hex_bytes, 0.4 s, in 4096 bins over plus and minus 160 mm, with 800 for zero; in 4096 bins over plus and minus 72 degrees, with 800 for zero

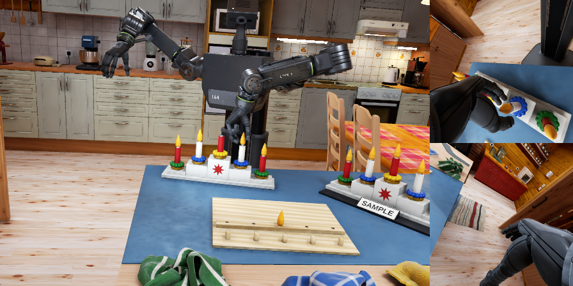R -335 144 1372, 0 100 0, -42 0 -91, 81, tips 13 -10 103, 18 89 104, 3 90 105, -11 90 102, -24 88 86. L 115 321 1247, 32 92 -21, 77 -38 -51, 29, tips 13 -18 105, 20 -60 105, 5 -60 105, -8 -34 54, -18 -33 49. Base. Camera 480, 2 26 96, 100 -7 0

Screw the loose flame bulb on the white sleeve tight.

8008008008008008000008008008008008008008008008008008008008008008007EC819815804A142E4A288008008008008008008008008008007FC80C800800800800800800
